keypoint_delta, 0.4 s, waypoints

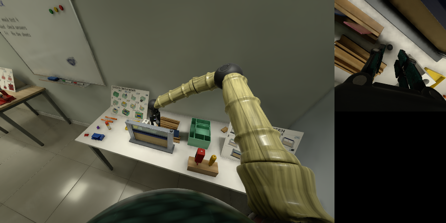R -96 723 620, 0 100 -1, -100 0 -6, 35. Base. Camera 824, 0 66 75, 100 0 0

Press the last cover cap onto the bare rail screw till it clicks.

R501519499499500502499500502 B500500500
